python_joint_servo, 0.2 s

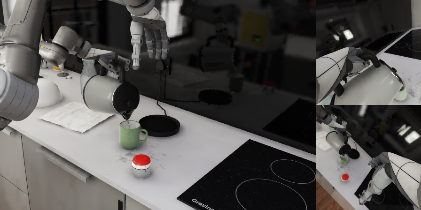R joints 142 15 92 114 -107 -96 -101, 333 -454 432, 0 0 -100, 100 0 0, 104, tips 9 -10 133, 25 112 135, 7 113 135, -11 113 131. L joints 92 33 -80 108 44 -45 83, 616 -194 247, 7 -40 -92, -76 58 -31, 0, tips 25 -80 122, 25 -85 104, 6 -52 79, -13 -48 75. Torso joints 742. Camera -430 -835 661, 84 37 -39, 42 -91 5
right.servo_j([2.484, 0.260, 1.604, 1.997, -1.870, -1.672, -1.754])
right.gripper.move(0.104)
right.move_thumb(0.009, -0.010, 0.133)
right.move_index(0.025, 0.112, 0.135)
right.move_middle(0.007, 0.113, 0.135)
right.move_ring(-0.011, 0.113, 0.131)
left.servo_j([1.610, 0.581, -1.401, 1.889, 0.770, -0.781, 1.454])
left.gripper.move(0.000)
left.move_thumb(0.025, -0.080, 0.122)
left.move_index(0.025, -0.085, 0.104)
left.move_middle(0.006, -0.052, 0.079)
left.move_ring(-0.013, -0.048, 0.075)
torso.move(0.742)

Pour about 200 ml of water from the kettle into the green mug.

right.servo_j([2.485, 0.260, 1.603, 2.000, -1.871, -1.672, -1.757])
left.servo_j([1.639, 0.581, -1.417, 1.887, 0.788, -0.794, 1.441])
left.move_thumb(0.028, -0.095, 0.110)
left.move_index(0.025, -0.079, 0.103)
left.move_middle(0.006, -0.053, 0.077)
left.move_ring(-0.013, -0.050, 0.071)
